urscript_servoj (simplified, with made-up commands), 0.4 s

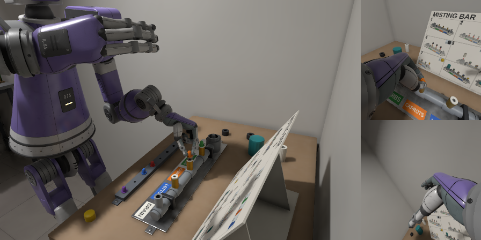R joints 37 57 -9 127 -88 35 -125, 416 -106 1315, 4 97 -24, 95 4 30, 96, tips 15 -12 123, 21 106 124, 4 106 125, -13 107 122. L joints 4 9 -16 129 -12 -75 72, 418 121 960, 39 -42 -82, -74 -67 -1, 2, tips 15 -33 125, 16 -56 126, 6 -44 69, -10 -41 60. Torso joints 529. Base. Camera 712 -427 1356, -46 78 -42, 87 49 -4
right: servoj([0.6537, 0.9939, -0.1630, 2.2239, -1.5332, 0.6174, -2.1814])
right: rq_move(0)
right: set_thumb([0.015, -0.012, 0.123])
right: set_index([0.021, 0.106, 0.124])
right: set_middle([0.004, 0.106, 0.125])
right: set_ring([-0.013, 0.107, 0.122])
left: servoj([0.0698, 0.1596, -0.2812, 2.2443, -0.2136, -1.3039, 1.2643])
left: rq_move(250)
left: set_thumb([0.015, -0.033, 0.125])
left: set_index([0.016, -0.056, 0.126])
left: set_middle([0.006, -0.044, 0.069])
left: set_ring([-0.010, -0.041, 0.060])
set_torso([0.529])
set_base([0.000, 0.000, 0.0000])

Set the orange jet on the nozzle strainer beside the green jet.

right: servoj([0.6589, 0.9960, -0.1613, 2.2271, -1.5348, 0.6180, -2.1760])
left: servoj([0.0875, 0.1923, -0.2835, 2.2421, -0.1634, -1.3308, 1.2972])
left: rq_move(255)
left: set_thumb([0.017, -0.039, 0.123])
left: set_index([0.017, -0.051, 0.124])
left: set_ring([-0.010, -0.041, 0.061])
set_torso([0.528])
set_base([0.000, 0.000, 0.0001])
